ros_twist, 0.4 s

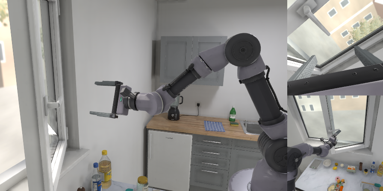R 697 -22 1670, 99 -14 -4, -1 -38 92, 110. Camera 271 747 1873, 28 -94 -22, -96 -28 1

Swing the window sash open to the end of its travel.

twist: {linear: {x: 0.075, y: 0.105, z: -0.062}, angular: {x: -0.38, y: -0.62, z: -0.03}}
gripper: {position: 0.110}
